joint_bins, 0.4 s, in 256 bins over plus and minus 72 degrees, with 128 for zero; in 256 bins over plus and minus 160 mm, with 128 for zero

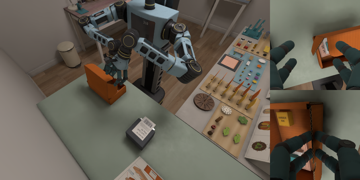R joints 77 31 -94 125 -127 89 95, 403 -49 63, 37 0 -93, -93 1 -37, 0, tips 19 -8 130, 19 6 130, -19 6 129, -19 -7 131. L joints 79 47 -57 114 -104 95 -41, 502 141 256, 39 -18 -90, -23 -97 10, 70, tips 19 43 131, 19 -43 131, -19 -43 131, -19 43 131. Torso joints 660. Base. Camera 757 514 752, -44 -39 -81, -67 74 0

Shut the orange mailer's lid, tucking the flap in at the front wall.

128 128 128 128 128 128 128 0 128 128 128 128 128 128 128 128 128 128 128 128 93 131 158 147 121 116 144 91 128 115 128 128 141 128 128 141 128 128 116 128 127 128 128 128
